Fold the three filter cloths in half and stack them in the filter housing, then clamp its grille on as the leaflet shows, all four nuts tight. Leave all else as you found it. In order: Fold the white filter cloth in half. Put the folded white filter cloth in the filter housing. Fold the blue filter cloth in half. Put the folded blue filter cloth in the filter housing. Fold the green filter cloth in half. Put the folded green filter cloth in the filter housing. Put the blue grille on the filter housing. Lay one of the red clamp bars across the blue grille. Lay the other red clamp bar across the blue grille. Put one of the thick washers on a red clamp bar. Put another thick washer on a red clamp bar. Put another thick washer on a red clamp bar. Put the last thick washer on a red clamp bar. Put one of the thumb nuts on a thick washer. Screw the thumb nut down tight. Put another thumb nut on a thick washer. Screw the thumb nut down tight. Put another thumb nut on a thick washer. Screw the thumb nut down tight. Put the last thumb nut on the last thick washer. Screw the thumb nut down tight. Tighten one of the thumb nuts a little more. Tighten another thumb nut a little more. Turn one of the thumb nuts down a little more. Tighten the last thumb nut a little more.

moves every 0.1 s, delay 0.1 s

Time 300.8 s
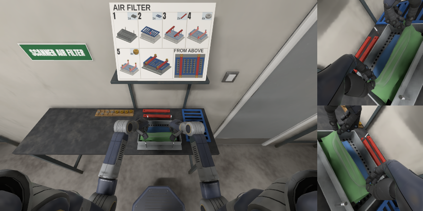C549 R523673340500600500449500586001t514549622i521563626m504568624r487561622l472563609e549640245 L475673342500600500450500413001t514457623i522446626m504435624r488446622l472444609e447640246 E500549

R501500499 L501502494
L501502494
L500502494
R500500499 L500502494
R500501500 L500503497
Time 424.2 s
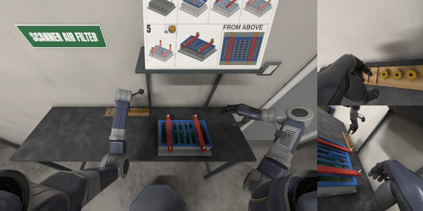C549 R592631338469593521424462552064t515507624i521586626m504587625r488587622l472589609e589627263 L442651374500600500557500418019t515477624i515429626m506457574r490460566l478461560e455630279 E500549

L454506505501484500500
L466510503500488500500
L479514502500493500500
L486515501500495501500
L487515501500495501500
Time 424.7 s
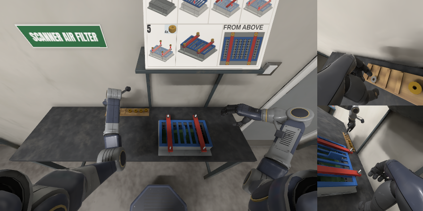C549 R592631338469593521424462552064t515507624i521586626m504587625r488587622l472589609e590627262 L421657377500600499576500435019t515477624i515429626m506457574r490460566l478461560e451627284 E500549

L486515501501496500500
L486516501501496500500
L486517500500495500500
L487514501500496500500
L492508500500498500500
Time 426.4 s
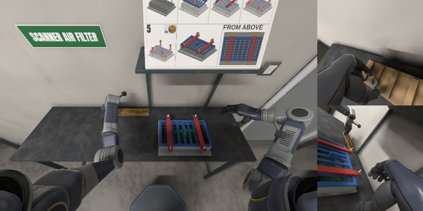C549 R592631338469593521424462552064t515507624i521586626m504587625r488587622l472589609e589627263 L412669378500600500582500443019t515477624i515429626m506457574r490460566l478461560e449627285 E500549

hold
hold
hold
Lt500495500i500507499
hold
Lt500495500
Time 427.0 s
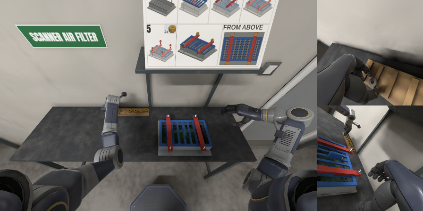C549 R592631338469593521424462552064t515507624i521586626m504587625r488587622l472589609e589627263 L412670378500600500582500443013t515473624i516434625m506457574r490460566l478461560e449627285 E500549

Lt500496500i500504500
Lt500496500
Lt500501500i500503500
Lt500499500i500501500
Lt500494499i500504499m500500499l501500499
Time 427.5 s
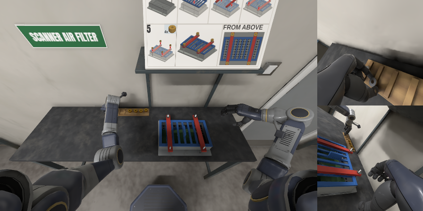C549 R592631338469593521424462552064t515507624i521586626m504587625r488587622l472589609e589627263 L412670378500600500582500443010t515472625i516437625m506457574r490460566l478461560e449627285 E500549

Lt501489497i501508497m500500497r500500497l501500497
Lt500489497i501509497
Lt500489497i501509497m500500497r500500497l501500497
Lm500500497r500500497l501499497
Lm500500497
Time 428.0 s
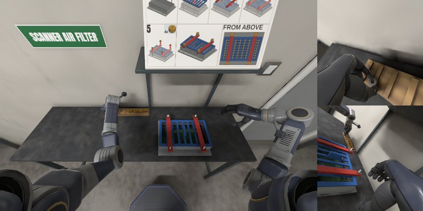C549 R592631338469593521424462552064t515507624i521586626m504587625r488587622l472589609e589627263 L412670378500600500582500443007t515470624i515439625m506456571r490460562l479461556e449627285 E500549

Lm500500497r500500497l500500498
Li501508498m500500497r500500497l500500498
hold
Lm500500497r500499498l500499498
hold
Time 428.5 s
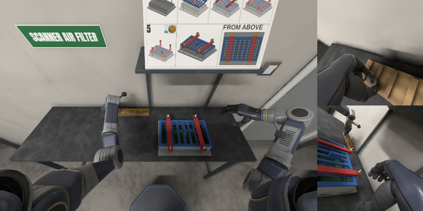C549 R592631338469593521424462552064t515507624i521586626m504587625r488587622l472589609e589627263 L412670378500600500582500443007t515470624i515438625m506456566r491460558l479460553e449627285 E500549

hold
L499498499m500499498r499499499l500499499
L499495499
L500492499
L500490499r500499499l500499500
L500488499
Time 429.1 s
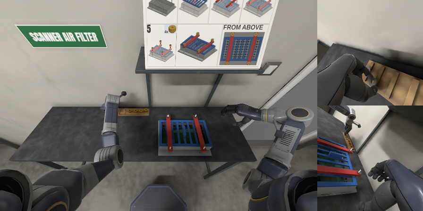C549 R592631338469593521424462552064t515507624i521586626m504587625r488587622l472589609e590627263 L412668378500600500582500443008t514469624i515438625m506455563r490458557l478459551e449627285 E500549

L501487498
L508483492500504500500
L515479487500508500500
L519477484500510500500
L520477484500510499500
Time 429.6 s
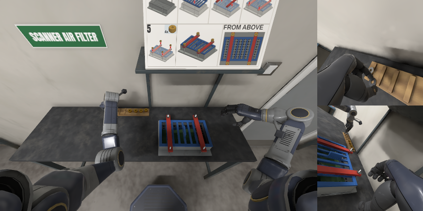C549 R592631338469593521424462552064t515507624i521586626m504587625r488587622l472589609e590627262 L417659375500600501578501437008t514469624i515438625m506455563r490458556l478458551e450629281 E500549

L520477484499510499500
L521479484499510500500
L526486480500512500500
L532493476500514499500t502490498r500499500
L535496473499515500500
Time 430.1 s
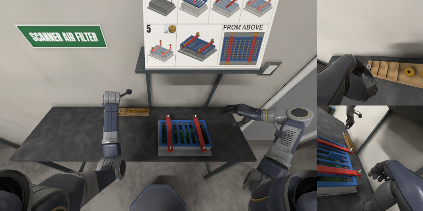C549 R592631338469593521424462552064t515507624i521586626m504587625r488587622l472589609e589627262 L430649365500600501563501422007t514469624i515438625m506455563r490457556l478458551e452634272 E500549

L536496474500516500500
L536496474500516499500
L535497474499515499500
L535497474499515500500
L535497474500515500500
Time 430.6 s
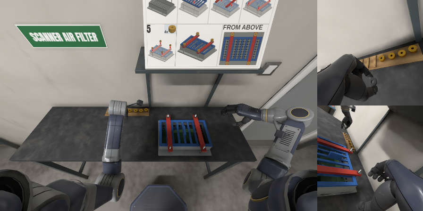C549 R592631338469593521424462552064t515507624i521586626m504587625r488587622l472589609e589627263 L448647353500600500540500408007t515469625i515438625m506455563r490457556l478458551e452637262 E500549

L535496474500515499500
L535496474499516499500
L535496474499516500500
L536496474500515500500
L536497474500515499500
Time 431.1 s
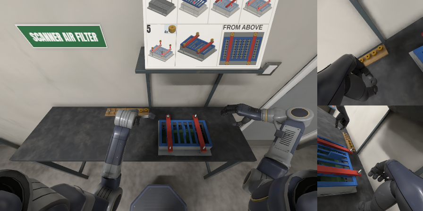C549 R592631338469593521424462552064t515507624i521586626m504587625r488587622l472589609e589627263 L471645338500600500509500400007t515469625i515438625m506455563r490457556l478458551e450639252 E500549

L535497474499515499500
L535496474500515500500
L535496474500516500500
L535496474500516499500
L535496474500515499500
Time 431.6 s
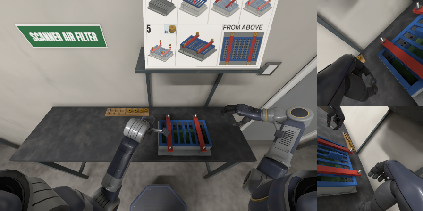C549 R592631338469593521424462552064t515507624i521586626m504587625r488587622l472589609e589627263 L491643325500600500480500402007t515469625i515438625m506455563r490457556l478458551e449640249 E500549

L535496474499515500500
L535496476499515500500
L537498483500514499500
L538500490500513499500
L539501493500512500500
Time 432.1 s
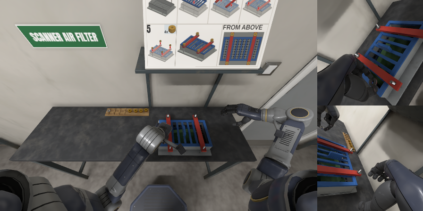C549 R592631338469593521424462552064t515507624i521586626m504587625r488587622l472589609e589627263 L509642314500600500456500410007t515469625i515438625m506455563r490457556l478458551e451639251 E500549

L539501494500512500500
L539500493500512499500
L538500493500512499500
L538500494500512499500
L539500494500512499500
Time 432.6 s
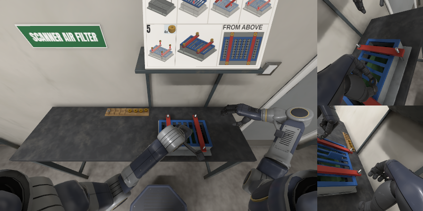C549 R592631338469593521424462552064t515507624i521586626m504587625r488587622l472589609e589627263 L531643311500600500437500423007t515469625i515438625m506455563r490457556l478458551e459637260 E500549

L539500494500511499500
L537501494500511499500e520491510
L530504495500509499500
L523508497501506499500
L519509498501504500500
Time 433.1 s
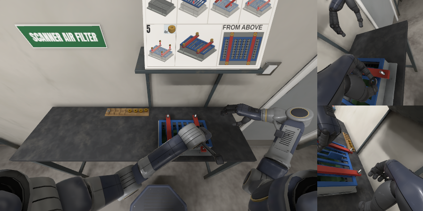C549 R592631338469593521424462552064t515507624i521586626m504587625r488587622l472589609e589627263 L552644308500600499422499438007t515469625i515438625m506455563r490457556l478458551e469632267 E500549

L517508499500504500500
L510505499500503499500
hold
hold
hold
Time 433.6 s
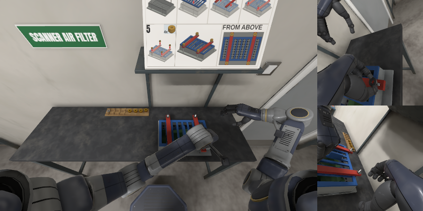C549 R592631338469593521424462552064t515507624i521586626m504587625r488587622l472589609e589627263 L558648308500600500419500442007t515469625i515438625m506455563r490457556l478458551e471631268 E500549

Lt502490497
hold
L499500499
L499501499
L499501499
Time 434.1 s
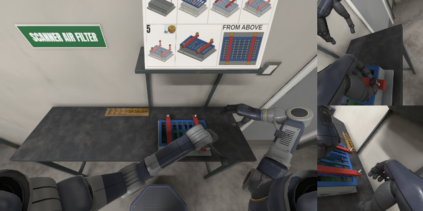C549 R592631338469593521424462552064t515507624i521586626m504587625r488587622l472589609e589627263 L558648309500600500419500442007t515469624i515438625m506455563r490457556l478458551e471631268 E500549

L499501499
L499501499
L499501499
L499501499
L499501499
